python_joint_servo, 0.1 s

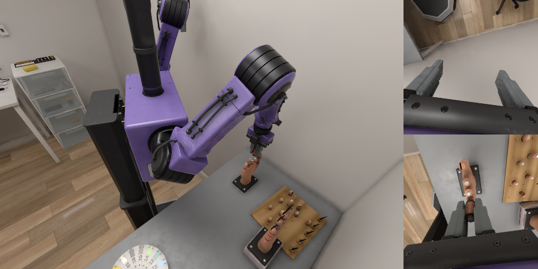R joints 144 7 30 114 132 50 11, 432 -96 223, 0 -1 -100, 43 -90 1, 17. L joints 161 -17 -82 92 67 -128 -32, 249 500 597, 0 0 -100, 0 100 0, 94. Torso joints 786. Base. Camera 45 -566 816, 22 72 -66, 96 -28 1
right.servo_j([2.518, 0.126, 0.530, 1.983, 2.305, 0.871, 0.189])
right.gripper.move(0.017)
left.servo_j([2.806, -0.301, -1.435, 1.597, 1.176, -2.228, -0.554])
left.gripper.move(0.094)
torso.move(0.786)
base.move(0.000, 0.000, 0.000)

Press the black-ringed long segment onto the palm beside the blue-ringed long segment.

right.servo_j([2.487, 0.113, 0.528, 1.982, 2.302, 0.828, 0.226])
right.gripper.move(0.000)
left.servo_j([2.807, -0.302, -1.435, 1.598, 1.176, -2.229, -0.554])
